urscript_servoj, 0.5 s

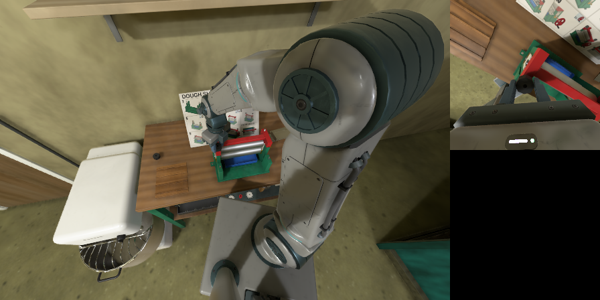R joints -46 12 -4 123 1 45 162, 348 268 207, 0 1 -100, 86 -50 0, 36. Torso joints 586. Base. Head 11 56. Camera -7 164 734, 54 11 -83, 20 -98 0
servoj([-0.8107, 0.2110, -0.0707, 2.1389, 0.0259, 0.7872, 2.8227])
rq_move(171)
set_torso([0.586])
set_base([0.000, 0.000, 0.0000])
set_head([0.1982, 0.9832])

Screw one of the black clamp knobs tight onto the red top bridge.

servoj([-0.7498, 0.2080, -0.0022, 2.1437, 0.0043, 0.7780, 2.3879])
rq_move(143)
set_base([0.000, 0.000, -0.0004])
